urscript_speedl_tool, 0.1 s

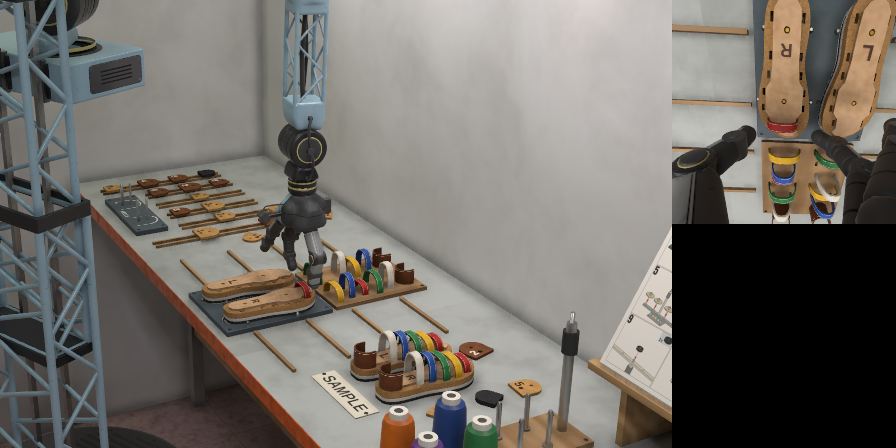R -63 930 2106, 0 100 0, -47 0 88, 75, tips 0 -50 176, 30 124 157, 0 48 178, -30 125 156. Base. Camera 1020, 0 36 93, 100 -1 0

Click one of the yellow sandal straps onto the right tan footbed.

speedl(in_tool([-0.122, 0.071, -0.016, 0.00, 0.00, 0.00]), a=5)
rq_move(130)
set_thumb([0.000, 0.000, 0.000])
set_index([0.000, 0.000, 0.000])
set_middle([0.000, 0.000, 0.000])
set_ring([0.000, 0.000, 0.000])
set_base([0.000, 0.000, 0.00])
